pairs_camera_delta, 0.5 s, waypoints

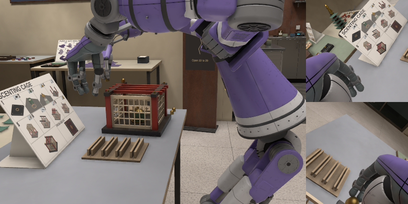R -200 -114 1340, 2 97 25, -17 25 -95, 12, tips 15 33 124, 24 60 125, 6 59 125, -10 43 56. L -160 -32 768, 2 97 25, 82 12 -55, 24, tips 15 -27 125, 24 -66 125, 6 -66 125, -10 -40 66. Base. Camera 481, -2 -97 -25

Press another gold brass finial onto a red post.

R: position x=+0 y=+29 z=+7 rotation rx=-1.0 ry=+0.1 rz=-0.5 grip=-12 thumb thumb_x=+0 thumb_y=+9 thumb_z=-3 index index_x=-1 index_y=-4 index_z=-1 middle middle_x=+0 middle_y=-4 middle_z=-2 ring ring_x=+0 ring_y=+0 ring_z=+0 | L: position x=+0 y=+0 z=+0 thumb thumb_x=+0 thumb_y=+0 thumb_z=+0 ring ring_x=+0 ring_y=+0 ring_z=+0 | base forward=+0 left=+0 turn_left=+0.0
